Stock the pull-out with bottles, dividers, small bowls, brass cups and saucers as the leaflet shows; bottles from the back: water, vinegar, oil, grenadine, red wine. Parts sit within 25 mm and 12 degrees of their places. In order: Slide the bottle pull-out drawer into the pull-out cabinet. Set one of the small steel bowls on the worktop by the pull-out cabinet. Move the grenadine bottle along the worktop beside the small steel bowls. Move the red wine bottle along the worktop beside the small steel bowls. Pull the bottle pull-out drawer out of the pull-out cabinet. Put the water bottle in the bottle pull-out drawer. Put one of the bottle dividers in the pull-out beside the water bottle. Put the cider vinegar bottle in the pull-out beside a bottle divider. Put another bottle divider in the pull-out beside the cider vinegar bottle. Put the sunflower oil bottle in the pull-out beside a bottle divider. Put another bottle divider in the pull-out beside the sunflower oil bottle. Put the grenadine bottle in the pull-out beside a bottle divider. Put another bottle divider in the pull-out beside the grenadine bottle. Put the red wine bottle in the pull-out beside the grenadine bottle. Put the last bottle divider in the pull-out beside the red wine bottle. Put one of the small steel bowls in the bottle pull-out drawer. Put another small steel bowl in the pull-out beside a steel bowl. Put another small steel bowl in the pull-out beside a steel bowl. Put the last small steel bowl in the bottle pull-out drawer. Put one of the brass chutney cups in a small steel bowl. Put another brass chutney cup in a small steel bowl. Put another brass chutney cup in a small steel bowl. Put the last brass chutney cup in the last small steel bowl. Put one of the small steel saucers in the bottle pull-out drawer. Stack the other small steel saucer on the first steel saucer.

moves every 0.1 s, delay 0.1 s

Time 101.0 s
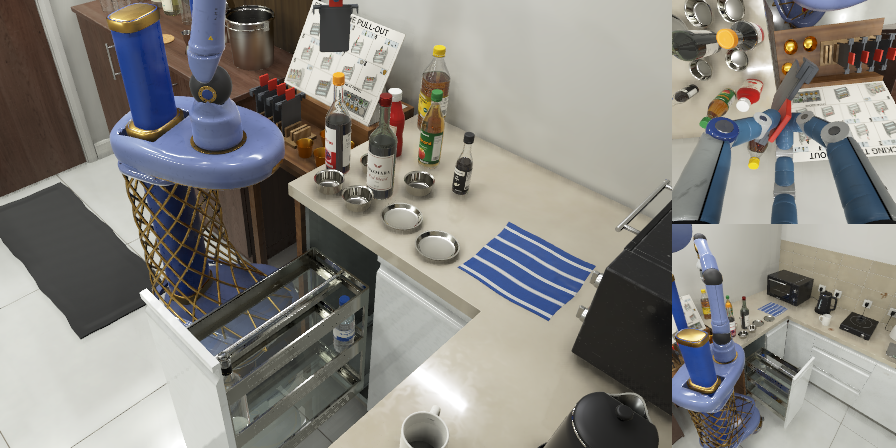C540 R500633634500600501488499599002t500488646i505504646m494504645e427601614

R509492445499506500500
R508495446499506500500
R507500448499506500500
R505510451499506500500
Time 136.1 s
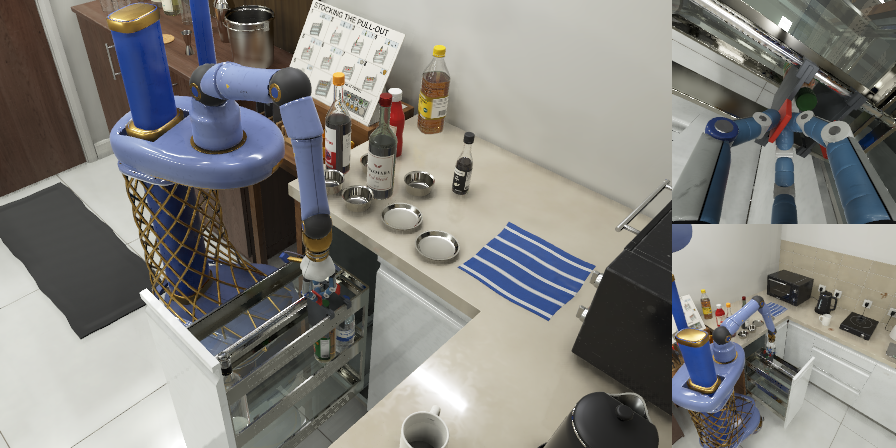C540 R487796524500600500571500571002t500488646i505504645m494504645e474660555

R500506500
R500503500
Rt500512494
hold
Rt500509496i490493493m509494494
Rt500503499i496497498m503498498
Rt500499500i501500500m499500500
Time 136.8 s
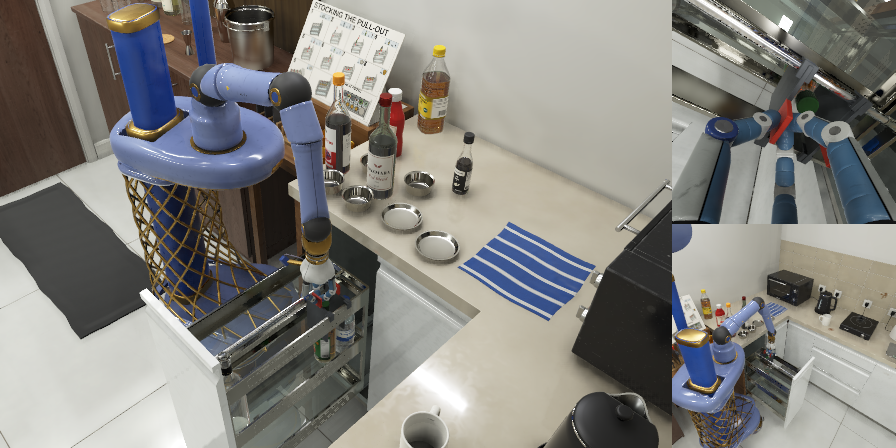C540 R487797523500600500571500571002t500488646i505505645m494505644e474660554

Rt500499500i501500500m499500500
Rt500499500i501501500m499500500
Rt500498500i502501500m498501500
Rt500497499i503501499m497501499
hold
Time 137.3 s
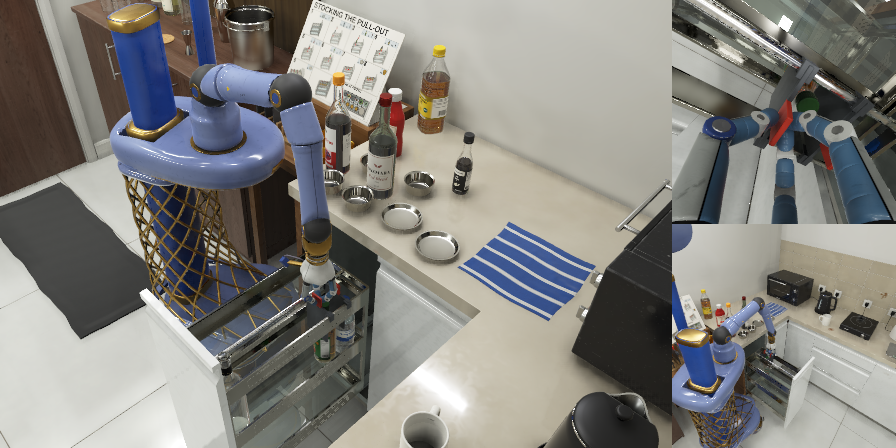C540 R487797523500600500571500571007t500485646i507506646m492506645e474661554

Rt500500499m499501500
Rt500501501i504502501m498501502
Rt500500501i504502501m497501502
Ri504501501m497501501
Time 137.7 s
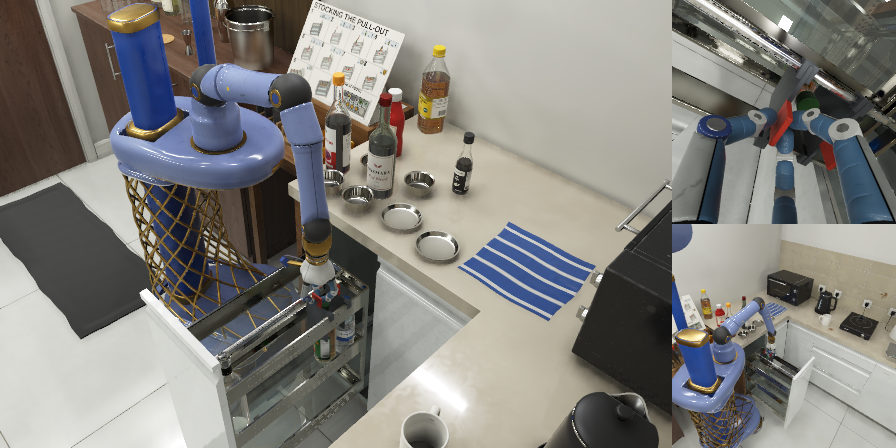C540 R487797523500600500571500571012t500484646i511508646m489508645e474661554

Rm497501501
hold
hold
R500495500i501500500
R500489500
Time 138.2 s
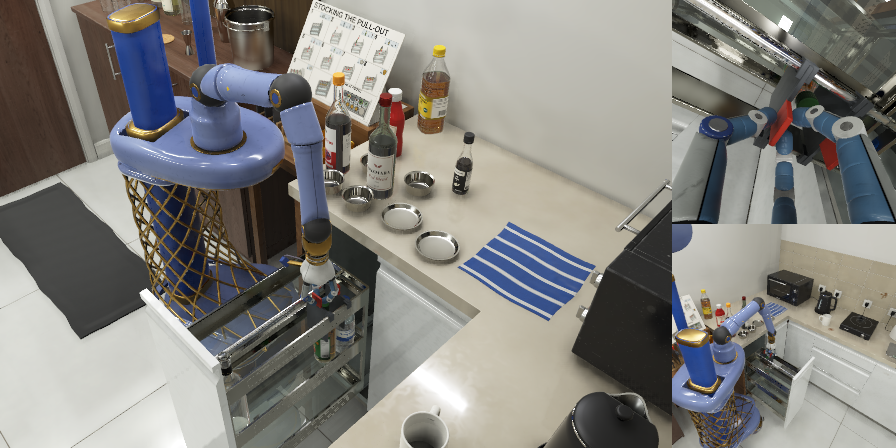C540 R487797524500600500571500571017t500483646i514508646m486509647e474661554

R500479500
R500468500501501499500t500497500i503502500m497501500
R500458500501502499500t500491500i508504500m492504500
R500451499501502499500t500486500i512507500m488507500
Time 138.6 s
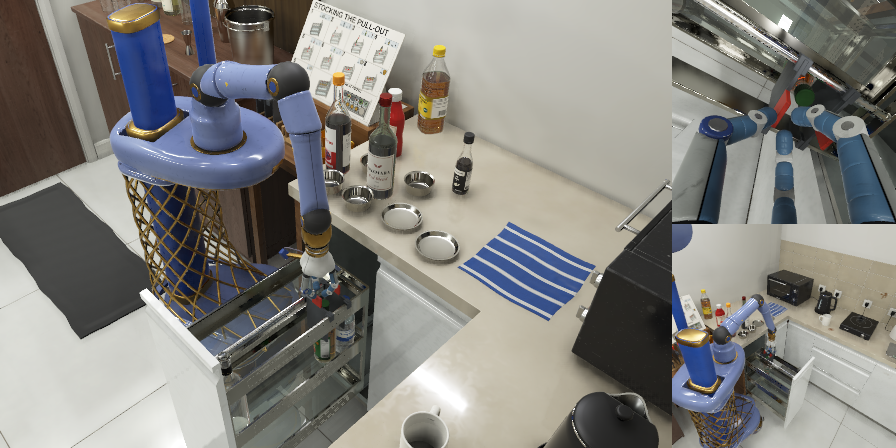C540 R487788524501600500571499570018t500483646i515509646m485509647e472653556

R500448500501502499500t500484500i514508500m485508500e490462519
R500447500501502499500t500488500i511507500m489506500
R500446500501502499500
R500446499501502499500
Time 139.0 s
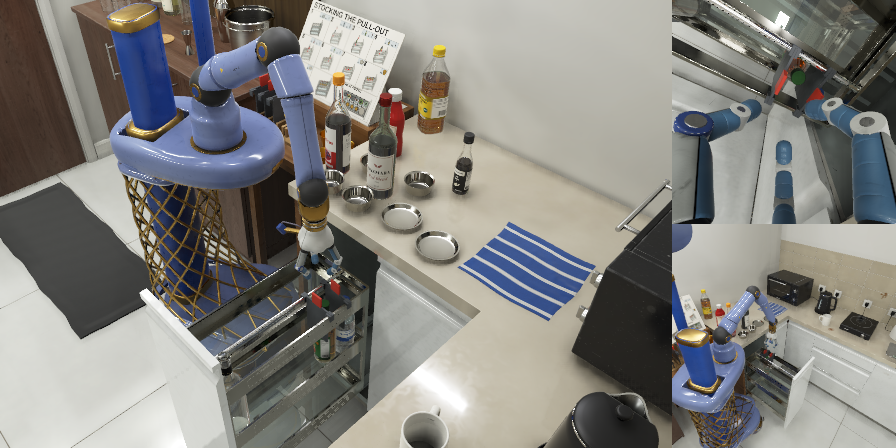C540 R487763524504600501573497568054t500464647i530518646m470517647e465632566

R500446500502502500500m499501500
R502447501502502499500
R504449506501502499500
R506451512501502499500e486477527
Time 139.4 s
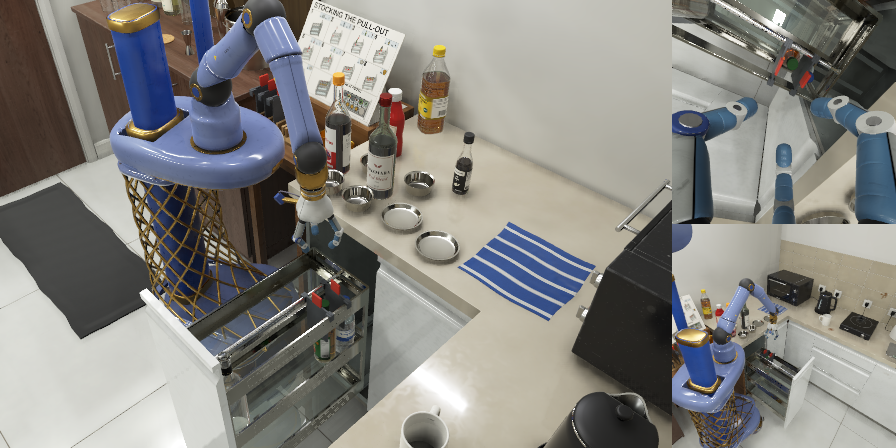C540 R488742524505600502575495566058t500463647i532519646m468518647e458622574

R510454520502502499500
R514457526502502499500
R515459530502502499500
R516460532502503498500
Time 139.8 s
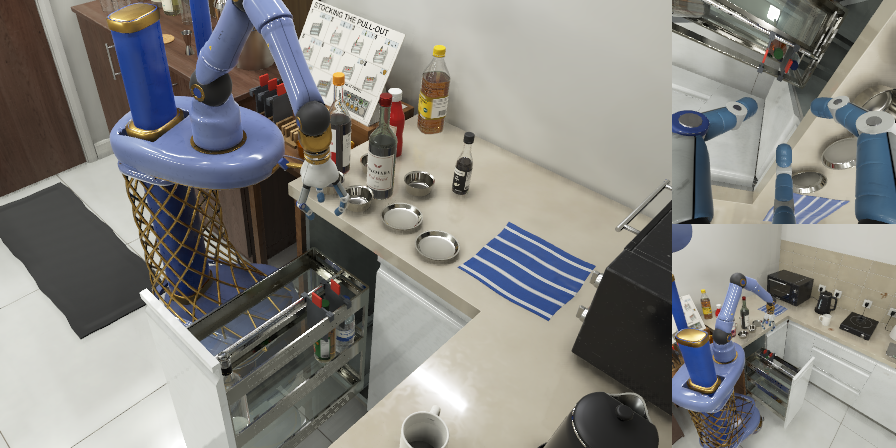C540 R492722532508600502577493563058t500463647i532519646m468518647e452612586

R517459532502503498500
R517459532502502499500
R517460532502502499500
R517460532502502498500
